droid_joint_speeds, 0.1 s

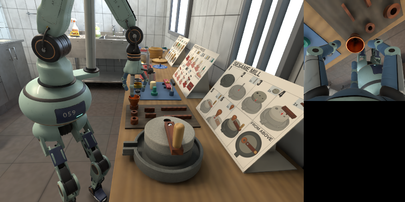R joints -41 11 131 -12 31 161, 247 228 104, 0 0 -100, -36 -93 0, 75, tips 0 -46 147, 39 23 146, -39 23 147. Torso joints 248. Base. Camera 807 -280 421, -59 68 -44, 74 67 5

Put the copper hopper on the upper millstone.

[0.04, 0.09, -0.02, -0.02, -0.08, -0.02, 0.47, 0.000, 0.000, 0.000, 0.000, 0.000, 0.000, 0.000, 0.000, 0.000, 0.000, 0.000, 0.000, 0.00]
